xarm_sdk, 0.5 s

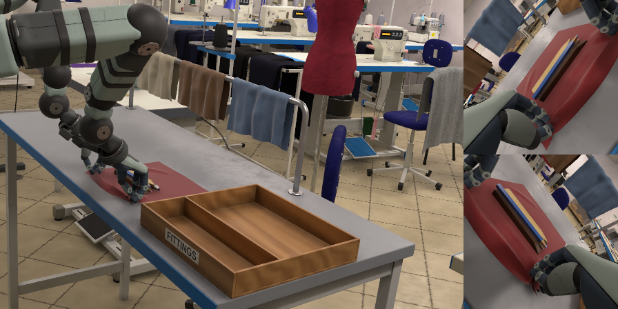R 443 -106 832, 0 0 -100, 100 7 1, 0, tips 14 46 99, 20 46 105, 4 43 104, -10 40 102. L 445 84 831, 2 -2 -100, -99 10 -2, 1, tips 13 -33 103, 17 -45 104, 4 -47 104, -11 -44 102. Base. Camera -175 -1245 1354, 59 75 -30, 80 -60 9
right.set_servo_cartesian([443.3, -105.8, 832.1, 179.7, -0.2, 94.3])
right.set_gripper_position(0)
right.move_thumb(13.6, 46.4, 99.2)
right.move_index(19.7, 45.6, 105.1)
right.move_middle(3.6, 43.0, 104.0)
right.move_ring(-10.2, 40.4, 102.4)
left.set_servo_cartesian([445.3, 84.3, 830.8, -178.8, -0.7, -95.7])
left.set_gripper_position(10)
left.move_thumb(13.0, -32.5, 102.5)
left.move_index(17.4, -45.0, 103.9)
left.move_middle(3.7, -47.2, 103.8)
left.move_ring(-10.6, -43.7, 102.2)
base.move(0.0, 0.0, 0.0)

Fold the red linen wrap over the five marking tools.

right.set_servo_cartesian([443.5, -105.3, 830.7, 179.8, -0.2, 94.3])
right.move_thumb(16.6, 63.4, 87.2)
right.move_index(15.9, 27.1, 95.9)
right.move_middle(4.2, 35.9, 100.3)
left.set_servo_cartesian([443.7, 84.9, 825.6, -179.2, -0.7, -95.8])
left.set_gripper_position(0)
left.move_thumb(14.1, -45.2, 98.9)
left.move_index(17.3, -38.5, 102.1)
left.move_middle(3.7, -44.4, 103.0)
left.move_ring(-10.5, -44.1, 102.2)
base.move(0.0, 0.2, 0.0)
